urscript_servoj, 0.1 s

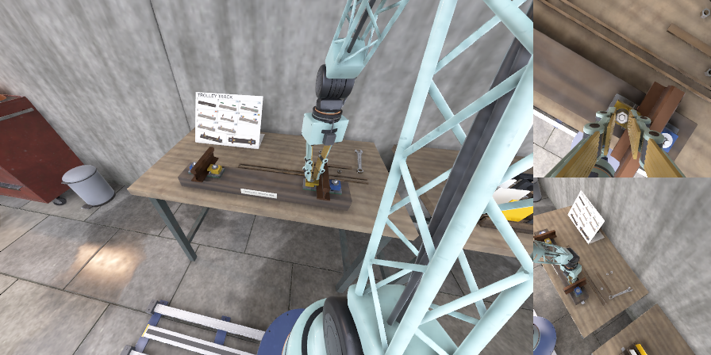R joints 21 13 129 0 38 168, 513 -180 128, 0 0 -100, -15 -99 0, 23. Torso joints 10. Base. Head -20 42. Camera 59 182 597, 70 -25 -66, -34 -94 0
servoj([0.3580, 0.2293, 2.2534, 0.0031, 0.6563, 2.9297])
rq_move(221)
set_torso([0.010])
set_base([0.000, 0.000, 0.0000])
set_head([-0.3440, 0.7272])

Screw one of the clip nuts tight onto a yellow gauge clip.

servoj([0.3580, 0.2272, 2.2519, 0.0031, 0.6599, 2.8674])
rq_move(207)
set_base([0.000, 0.000, -0.0001])
